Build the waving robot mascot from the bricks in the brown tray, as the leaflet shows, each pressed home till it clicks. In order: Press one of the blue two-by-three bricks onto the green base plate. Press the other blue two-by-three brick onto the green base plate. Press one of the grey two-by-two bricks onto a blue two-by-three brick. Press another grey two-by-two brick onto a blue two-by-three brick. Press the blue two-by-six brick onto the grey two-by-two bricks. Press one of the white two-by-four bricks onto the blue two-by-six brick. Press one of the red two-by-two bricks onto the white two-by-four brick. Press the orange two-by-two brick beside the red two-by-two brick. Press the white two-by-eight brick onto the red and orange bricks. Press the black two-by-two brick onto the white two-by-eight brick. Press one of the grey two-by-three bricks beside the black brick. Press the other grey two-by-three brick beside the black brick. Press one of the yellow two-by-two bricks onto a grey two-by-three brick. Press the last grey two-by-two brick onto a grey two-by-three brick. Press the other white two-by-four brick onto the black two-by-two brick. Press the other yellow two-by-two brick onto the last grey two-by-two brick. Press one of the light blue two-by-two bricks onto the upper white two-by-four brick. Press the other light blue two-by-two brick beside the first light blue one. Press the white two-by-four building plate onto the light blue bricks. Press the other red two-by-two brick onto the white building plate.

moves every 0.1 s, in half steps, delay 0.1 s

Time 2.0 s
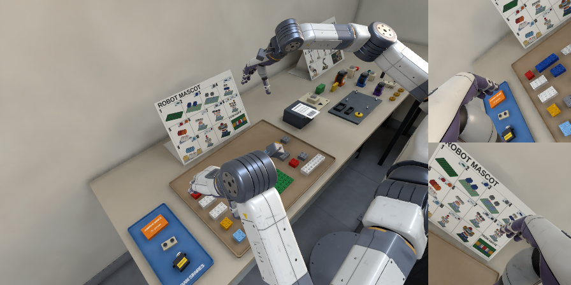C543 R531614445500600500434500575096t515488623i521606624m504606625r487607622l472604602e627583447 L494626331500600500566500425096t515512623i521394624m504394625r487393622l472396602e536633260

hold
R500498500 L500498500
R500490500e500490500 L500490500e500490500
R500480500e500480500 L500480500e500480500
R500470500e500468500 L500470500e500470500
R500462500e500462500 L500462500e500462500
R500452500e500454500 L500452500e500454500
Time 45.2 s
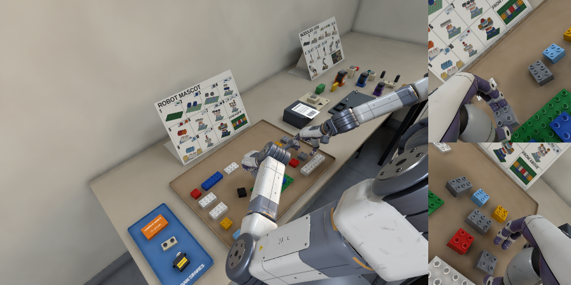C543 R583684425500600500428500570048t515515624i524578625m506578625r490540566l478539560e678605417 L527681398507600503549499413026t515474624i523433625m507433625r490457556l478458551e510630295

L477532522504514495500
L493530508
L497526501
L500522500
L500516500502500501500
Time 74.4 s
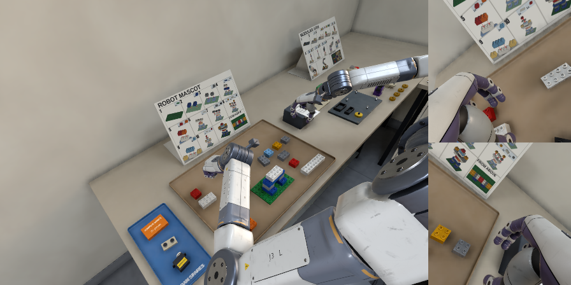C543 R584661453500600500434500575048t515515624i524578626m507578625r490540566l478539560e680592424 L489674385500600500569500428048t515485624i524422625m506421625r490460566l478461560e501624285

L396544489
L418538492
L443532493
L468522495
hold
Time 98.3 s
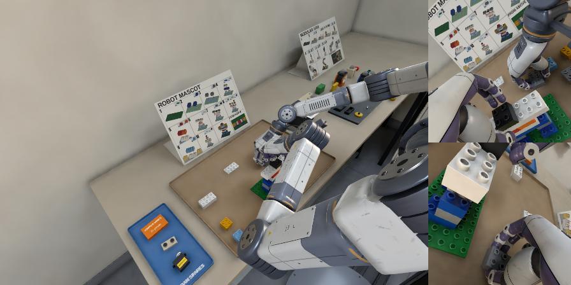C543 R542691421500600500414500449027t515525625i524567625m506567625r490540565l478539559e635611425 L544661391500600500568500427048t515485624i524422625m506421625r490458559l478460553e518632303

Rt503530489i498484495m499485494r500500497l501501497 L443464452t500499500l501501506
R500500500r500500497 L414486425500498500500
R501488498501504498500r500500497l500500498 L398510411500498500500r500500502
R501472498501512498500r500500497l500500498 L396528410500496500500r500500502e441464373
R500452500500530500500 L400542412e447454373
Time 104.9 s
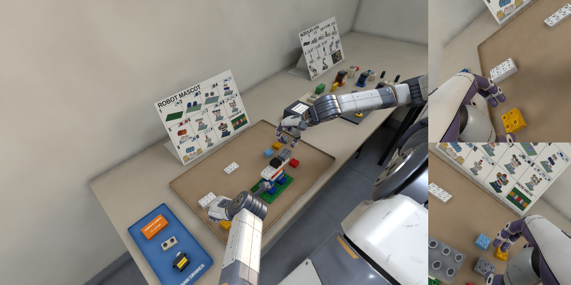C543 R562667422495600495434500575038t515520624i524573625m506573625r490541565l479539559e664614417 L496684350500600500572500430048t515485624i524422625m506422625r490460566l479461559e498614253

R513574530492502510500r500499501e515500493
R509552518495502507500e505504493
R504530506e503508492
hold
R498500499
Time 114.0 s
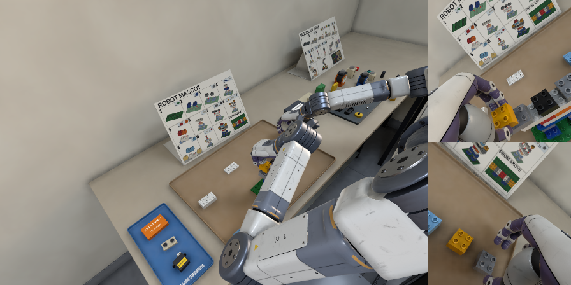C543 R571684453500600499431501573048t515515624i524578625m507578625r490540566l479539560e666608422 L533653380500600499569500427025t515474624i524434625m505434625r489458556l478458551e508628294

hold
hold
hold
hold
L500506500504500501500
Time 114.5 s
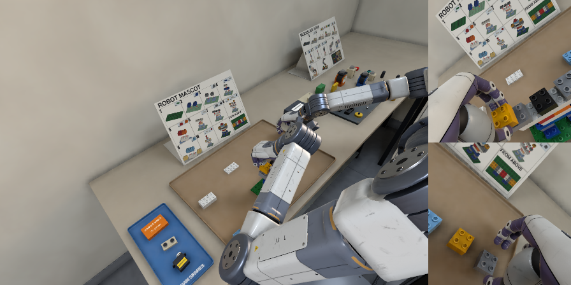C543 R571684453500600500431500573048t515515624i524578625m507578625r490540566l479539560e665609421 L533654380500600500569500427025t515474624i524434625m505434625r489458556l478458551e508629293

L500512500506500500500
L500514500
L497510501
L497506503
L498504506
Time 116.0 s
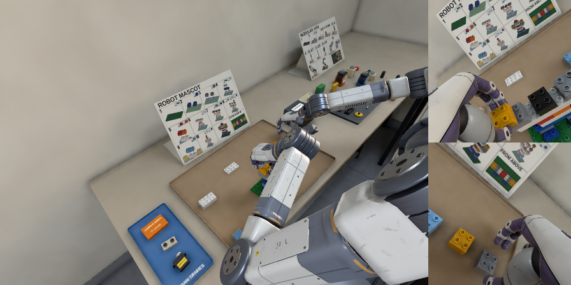C543 R571684453500600500431500573048t515515624i524578625m507578625r490540566l479539560e665608421 L532657380500600503569502428025t514474624i524434625m505434625r489458556l478458551e508629291

hold
hold
R498530499t500506500i500494500m500495500 L503508499t503477493i498512497m500511496r500499500
R498552499t500512500i500488500m500489500 L503502499t501492498i499504499m500504499r500499500
R499550497t500512500m500489500 L501500498t500501500i500499500m500499500r500501500
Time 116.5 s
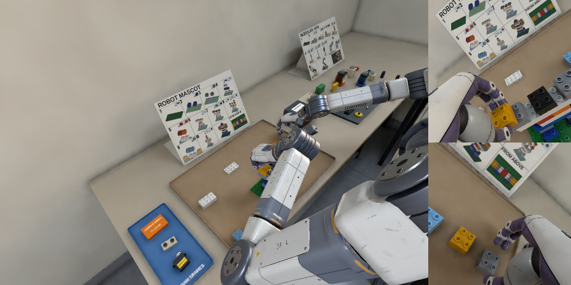C543 R571687453500600500431500573043t515518624i524575625m507576625r490540566l479539560e665609421 L532657380500600503569502428026t514474624i523433625m505433625r490457556l478458551e508629291

R497524501t500511500i500489500m500489500 L501500498t500503500i500497500m500497500r500501500
R500506500t500500501i500501500m500499500 Lt500505500i500495500m500495500
R501500498t501510498i499497499m499497499r500500499l500500499 L502496501t500511500i500488500m500489500r500501504l501502504
Rt502521493i498492497m499492496r500500497l501500497 L499476502t501509500l500501503
Rt503529489i498486496m499487495 L491452501t501505500i500495500m501494500r500501507l501502506
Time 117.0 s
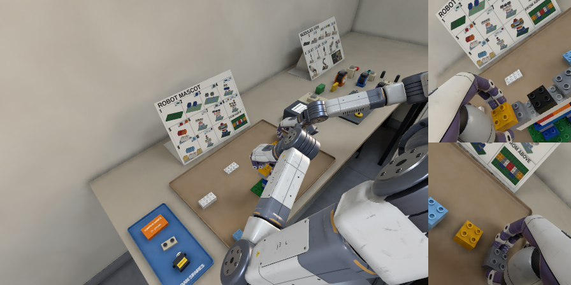C543 R571691453500600500431500573028t515525625i523568625m506568625r490540565l479539559e663612419 L532656380500600502569502427043t514482624i523424625m505424625r490459558l478459553e508629291

Rr500500497 L465434496500502500500m501499500e468474512
R500496500t502528490i499484495m500485494r500500497l501500497 L436436494r500501503l500500503
R496476492i499483495 L408474491497504501500r500500502l500500502
R494450481r500500497 L396522489r500500502l500500502
R486424457r500500497l500500498e515478512 L394558488498504499500r500500502
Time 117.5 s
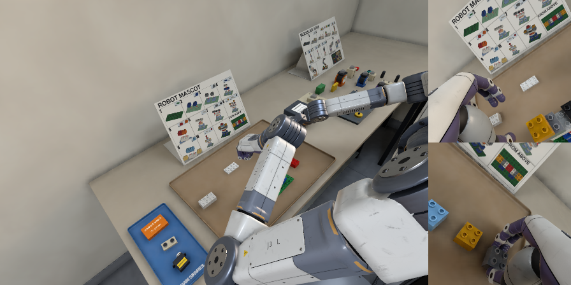C543 R570689452500600500431500573026t515527624i524567625m507568625r491540560l480539555e664612419 L519646379499600501567501426048t515485624i523422625m506421625r490460564l478460558e501624290

R481408434e511480512 L400574488r500500502
R474402417e501488509 L407580488500504500500
R472406410t504528490i497485496r499501499l500501498e490498505 L410586490
R471412403e478508503 L412590490500504500500
R469418400e464516500 L416592492
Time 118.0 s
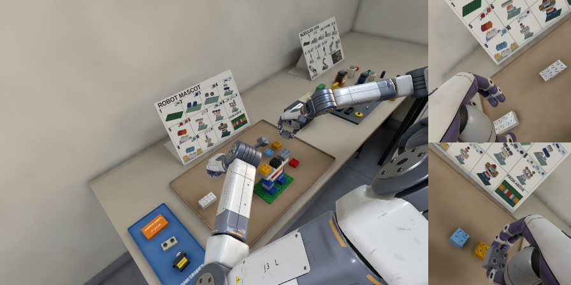C543 R565666434500600500432500573026t515527624i524567625m507568625r490540558l479540552e666608422 L495664377500600500565500424048t515485624i523422625m506421625r490460566l478461559e495618276

R467424395501498498500r500501499l500501499e450524497 L427586491
R466430393e436530494 L439578493502502501500
R468454398e433536487 L459560496
R471476409r500502499l500501500e437538480 L475544498499502502500
R480506438e459530479 L492524499
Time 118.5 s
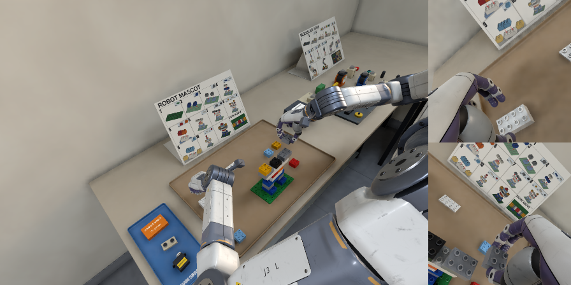C543 R557651409500600501431500572026t515526624i524567626m507567625r490541557l478541551e654614420 L479683375500600500564500423048t515485624i523422625m506421625r490460566l478461559e495618274

R490524467 L498510499
R499524491
hold
R500502500
hold
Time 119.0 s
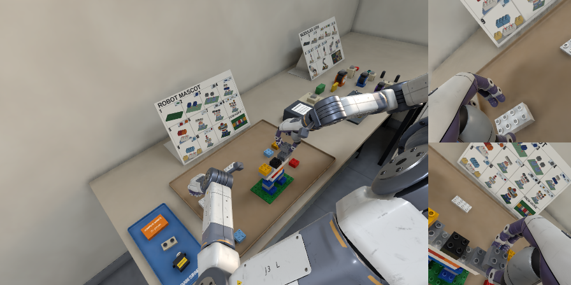C543 R555654403500600500431500572026t515526624i524567626m507567625r490543556l478541551e648619417 L479685375499600500563500423048t515485624i523422625m506421625r490460566l478461559e496618274

hold
R501506498499502504500
R503510499501506504500
R504512499
R504508499499502502500
R503506497
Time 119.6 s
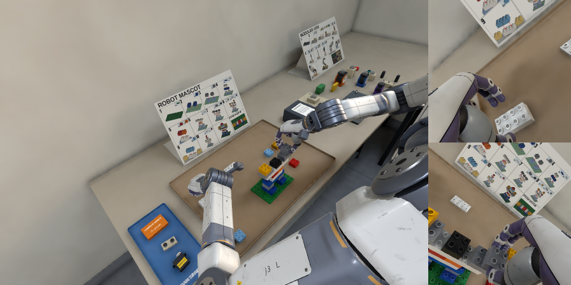C543 R555655402498600501433499574026t515526624i524567626m507567625r490543556l478541551e649620416 L479685375499600500563500423048t515485624i523422625m506421625r490460566l478461559e496619274

R500504494
R499504497
R497502503
R500502506
R502502505
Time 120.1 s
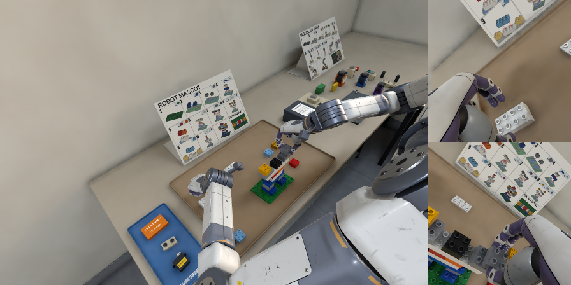C543 R555656402498600500433499574026t515526624i524567625m507567625r490543556l478541551e650620416 L479685375499600500563500423048t515485624i523422625m506421625r490460566l478461559e496619274

R504502499 L499500502
R502502494
R499508496
R498514499
R498516499
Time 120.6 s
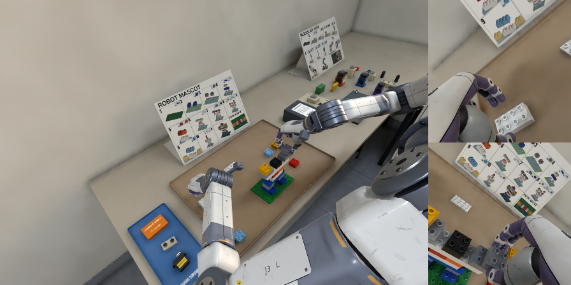C543 R556656402498600500433498574026t515526624i524567626m507567625r490543556l478541551e650620416 L479685375499600500563500423048t515485624i523422625m506421625r490460566l478461559e496619274

R500518500
R500516500
hold
Ri498485495m498487496
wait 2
R500506500t502515496i499492498m500493498 L499526502t500488500i500512500m500512500
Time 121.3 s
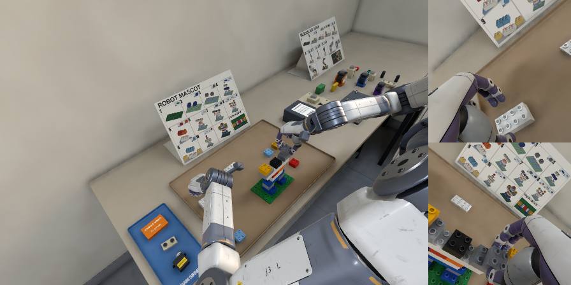C543 R556657402497600500433498574026t515526624i523566625m506567625r490543556l478541551e651620415 L479685375499600500563500423048t515485624i523422625m506421625r490460566l478461559e496619274

R500500500t501500500i501500500m501500500 L501548503501500498500
R500500500t500498500i500502500m501502500 L501548503t500489500i500512500m500513500
R500498500t500496500i500504500m501504500 L499524502t500490500m500506500
Rt500490500i500511500m500511500r500499502l500499501 Lt501496499i500502499m500502499
R498494499t500490500i500511500m500512500r500497503l500499504 L501502498t502484496i499507498m499506497r500500497l501500498
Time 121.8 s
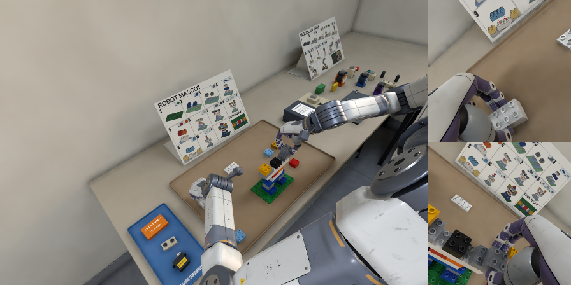C543 R556656402498600500433499574031t515523624i523569625m506569625r490543556l478541551e650620415 L479692376500600500563500423028t515477625i524433626m507433626r490460566l478461559e498621276

R497476503t500493500i500507500m500506500r500498506l500499503 Lt503474491i498513496m499512494
R499452510499500502500t500498500r500499504l501499505e491484518 Lt503472490i498515495m499514494r500500497l501499497
R502438537497500503500t500501500r500500503l500500503e506468532 Lt503471490i498516495m499516494r500500497
R506444568494500504500r500500502l500500503 L500498500r500500497l501500498
R507492589494500506500r500500502l500500502 L506478502r500500497l500500498
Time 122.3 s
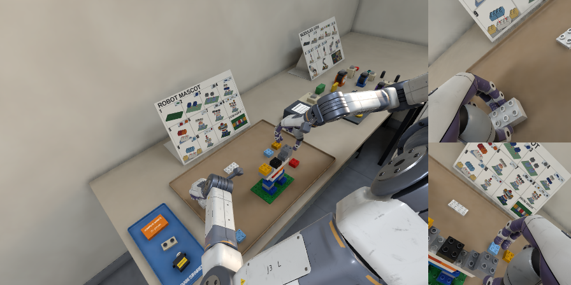C543 R556649405497600499433498574049t515514624i523579625m507578625r490540562l478540557e650617418 L479692375500600500563500423026t515474624i523433625m506433625r490460563l479460556e498621276

R507546600494500506500r500500502 L518454504m500515494r500500497l500500498
R508584596494500506500r500500502 L537424511e487486495
R508596592494500506500r500500502l501500501 L559408514500498500500t503470489m500514494r500499497l500499498e489490502
R508602586493502508500 L574404520e495496515
R507606581493502508500l500499501 L582408520500496500500e501504526
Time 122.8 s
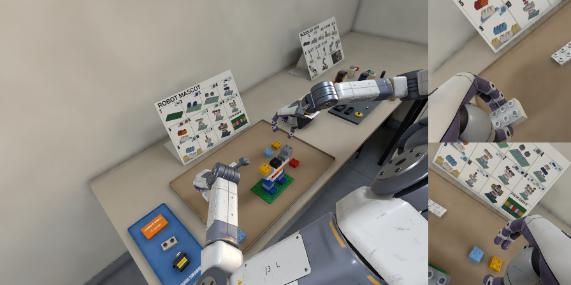C543 R557658427492599493433500574048t515515624i523579625m507578625r490540565l478540559e661611421 L486679377500600501564501423026t515475624i523434625m506434625r490460559l479460553e496619275

R507600570494500506500 L585412524r500499498l500499498
R505590557496500505500 L591414524498498499500
R503570539499500504500 L595420525498498499500
R503552522499500502500 L599424526r500498499
R501528509 L605434526498498499500
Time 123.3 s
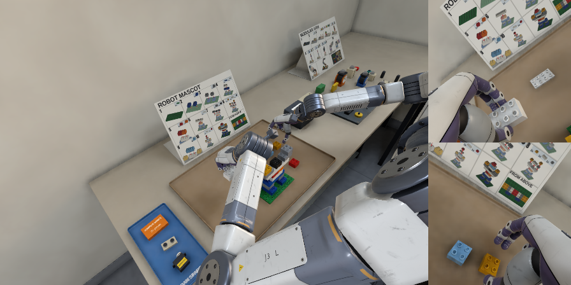C543 R559680443488599489433500574048t515515624i523579625m507578625r490540566l478539560e661613419 L507657382500600501566501425025t515474624i523434625m506434625r490458556l478458551e498622284

L609442528500498500500
L615458530500496500500e549518589
L615478530e555518585
L597512526498498499500e553518559
L574542518e547522529
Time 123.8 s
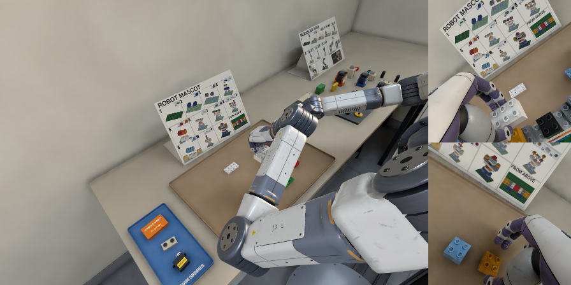C543 R559684444487599488433500574048t515515624i523579625m507578625r490540566l478539560e660614419 L534644389499600501568501426025t515474624i523434625m506434625r490457555l478458551e509627304

L542552508
L518544504
L504526501
hold
hold
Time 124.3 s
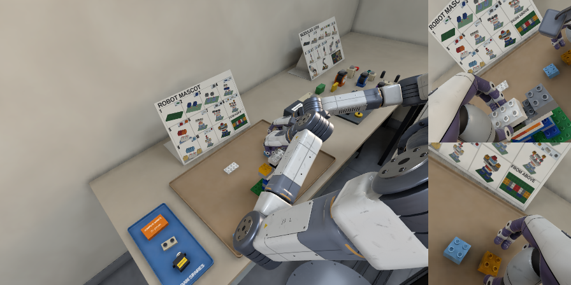C543 R559684444487599488433500574048t515515624i523579625m507578625r490540566l478539560e661614419 L544654391500600500568500427025t515474624i523434625m506434625r490457555l478458551e516630307

hold
L500504500
L499508502
L497510501
L496508501
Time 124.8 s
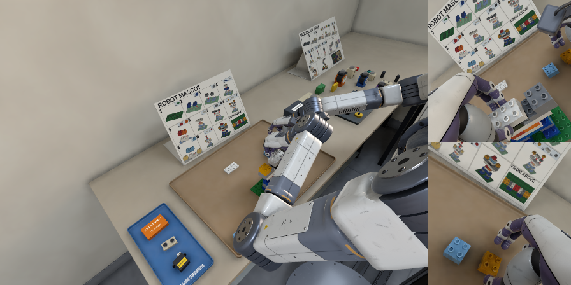C543 R559684444487599488433500574048t515515624i523579625m507578625r490540566l478539560e661614419 L544655391500600500568500427025t515474624i523434625m506434625r490457555l478458551e516630307

L497506501
L499502504
L501502503
L503502497t502471489
L499502496
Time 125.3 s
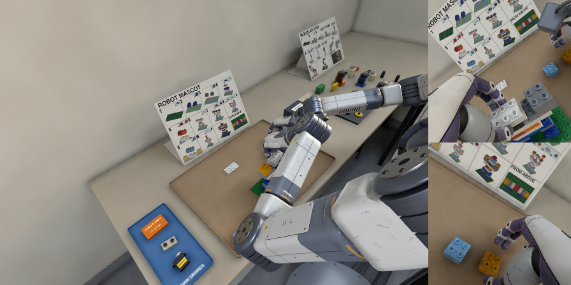C543 R559684444487599488433500574048t515515624i523579625m507578625r490540566l478539560e661614419 L544656392500600500568500427025t515474624i523434625m506434625r490457555l478458551e516631306

L497502497
L496502501
L498502506
L499506504
L502512501
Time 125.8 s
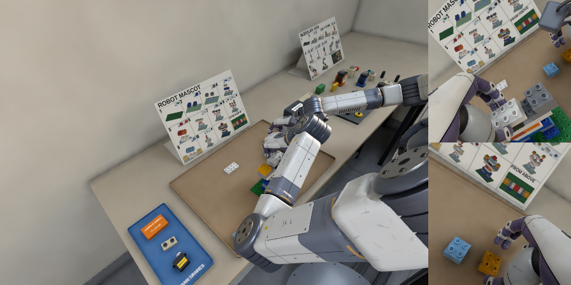C543 R559684444487599488433500574048t515515624i523579625m507578625r490540566l478539560e661614419 L544656391500600500568500427025t514475624i523434625m506434625r490457555l478458551e516631306

L501516498
L501520498500500500500
hold
hold
R499530502500502500500t500506500i500494500m500494500 L501508498t502477493i499511497m500510496
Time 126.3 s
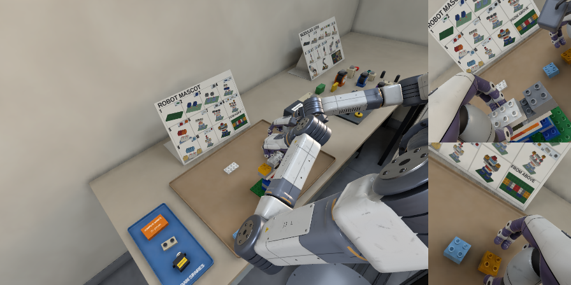C543 R559684444487599489433500574048t515515624i523579625m507578625r490540566l478539560e660614419 L544657391500600501568501427025t514475624i523434625m506434625r490457555l478458551e516631305

R499552502t500512500i500488500m500488500 L501500498t501492498i500504499m500504499
R500550500i500488500m500488500 Lt500501500i500499500m500499500
R499524502t500511500i500488500m500488500 L502498501t500503500i500497500m500497500
Rt500501500i500499500m499500500 Lt500505500i499495500m500495500
R501502498t501511497i499496498m499497498r500500499l501500499 L501496498t500510500i500488500m500489500r500502504l500502504
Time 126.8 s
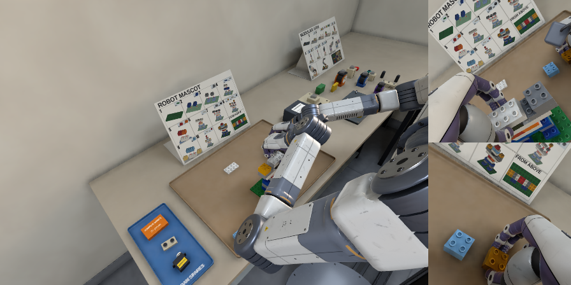C543 R559691445487599489434500575028t515524625i524567626m507566626r490540566l478539560e659617416 L544656391500600500568500427031t514477624i524431625m506431625r490457555l478458551e516631306

Rt502522493i499491497m499492496r500500497l501500497 L490480492t500508500i500490500r500501503l500501503
R500502500t503529489i498486495m500486494 L474464482i500494500m500494500r500502507l501502506e474486491
Rt503528490r500500497 L447460458t501501500i500499500r500501504e452482462
R500496500i498484495m499485494r500500497l501501497 L424472433500502500500l500500503e439478426
R499476497e507486511 L410492413r500500502l500500502e437476391
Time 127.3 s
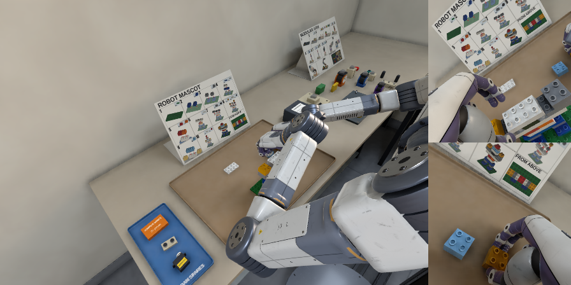C543 R559692445487599489434500575026t515527624i523567625m507567625r490540562l479539557e658617416 L537650386500600501568501427049t515485624i523421625m506421625r490459562l479461557e512629303

R498448493t502528490r500500497 L411512409l500500502e442470376
R498414480m500486495r500500497l500500498 L419534406r500500502l501501502e452464366
R497394465 L426546408r500500502
R496384450500498500500r499501498l500500498 L435558407
R495388437 L442568407500502500500r500500502
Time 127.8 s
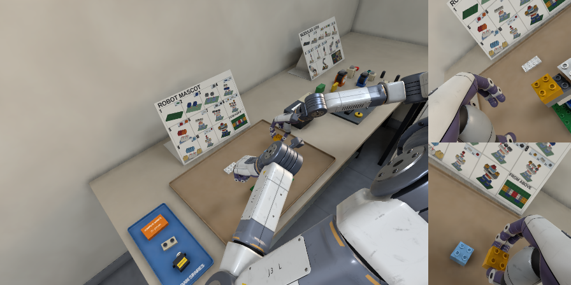C543 R558674440487599489434500575026t515526624i524567625m507567625r491540558l479540553e662613419 L516656364500600501567500426049t515485624i523422625m506421625r490459565l479461559e498621273

R495396424498498499500 L452578409
R494402415i498485496r500501499l500501499e494488511 L463586413
R493416404498498499500 L477586426
R492430397 L488580443
R492456397t503528490m499485494r500501499l500501499 L497566461
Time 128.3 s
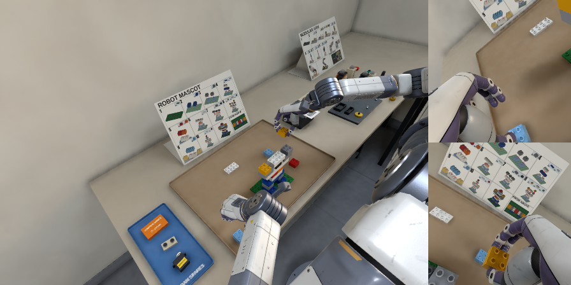C543 R557650419487598488433500574026t515526624i524567625m507567625r490541557l478541552e663609422 L507676343500600501567500425049t515485624i523422625m506421625r490459566l479461559e497609247

R492480408500498500500 L500546477e503498491
R494508432 L500524489e498498499
R496520463 L499508497e499500502
R499520485
hold
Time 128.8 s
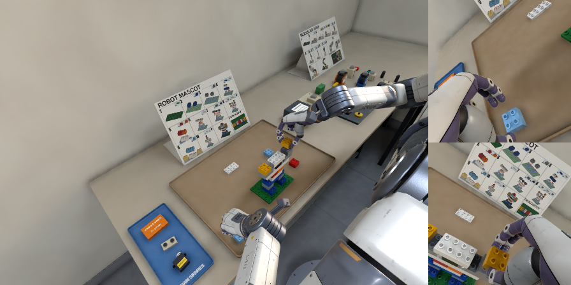C543 R555648403487598488432500574026t515526624i524567625m507567625r490542556l478542551e656616418 L506684338500600501567501425049t515485624i523422625m506421625r490459566l479461559e499609244

hold
hold
R500506500
R500512500500498500500
R502514501
R504510501
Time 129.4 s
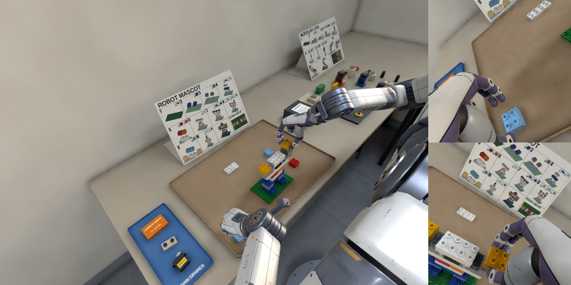C543 R555650402487598488432500573026t515526624i524567625m507567625r490542556l478542551e657617417 L506684339500600501567501425049t515485624i523422625m506421625r490459566l479461559e499609244

R503506497
R502506494
R499506497
R497506501
R501504504
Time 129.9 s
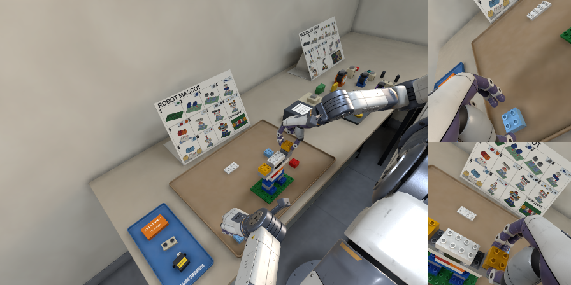C543 R556651402487598488432500573026t515526624i523567625m507567625r490542556l478542551e657617417 L506684339500600501567501425049t515485624i523422625m506421625r490459566l479461559e499609244

R503504503
R503502499
R502504494
R501508496
R500514500
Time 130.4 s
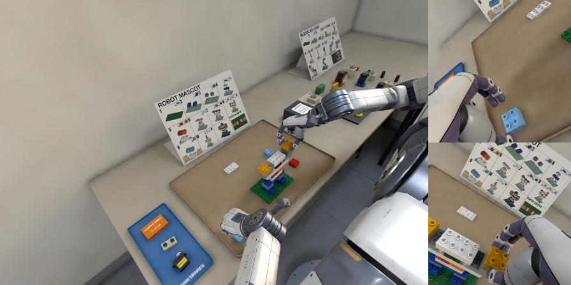C543 R556651402487598488432500573026t515526624i523567625m507567625r490542556l478542551e657617417 L506684339500600501567501425049t515485624i523422625m506421625r490459566l479461559e499609244

R499518502
R499520502
R500516500
hold
hold
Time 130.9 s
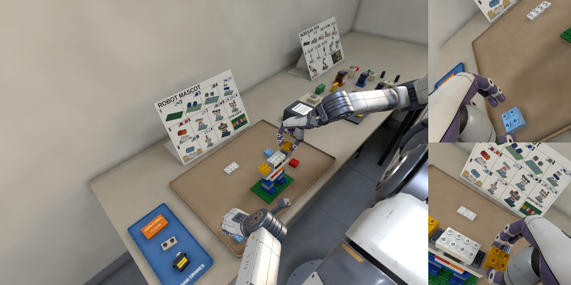C543 R556652402486598489432499573026t515526624i523567625m507567625r490542556l478542551e658617417 L507684338500600501567501425049t515485624i523422625m506421625r490459566l479461559e499609244

R500508500t502515496i499492498m499493498 L499528504498504499500t500488501i500512500m500512500
R500502500t501500500i500500501m500499500 L499552504498506499500
R498500499t500498500i500502500m500502500 L497548503t500489500i500512500m500512500
Rt500496500i500504500m500504500 L497526501t500490500
Rt500491500i500511499m500511500r500499502l500499501 Lt500494498i500502499m500502499r500500499
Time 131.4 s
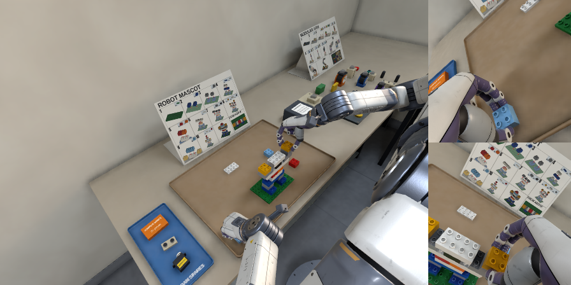C543 R556652402487598488432500573030t515523624i524568626m507568625r490542556l478542551e658617417 L506691339500600500565500424028t515476625i524433626m506433626r490459566l479461559e500611245

R500498500t500490500m500511500r500497503l501497503 Lt502481495i499507498m500506497r500500497l500499498
R499484502500496500500t500493500i500507500m500507500r500499506l501498505 L500502500t503471490i498513496m499512495l500500497
R498468506502488501500t500498500r500499504e499478521 Lt503470489i498514495m499513494r500500497
R495452515504472499500r500500503l500500502e502458537 Lt503470489i498516495m499515494r499500497l501500498
R493448527506456500500r500500502l500500503 L498496499l501499498
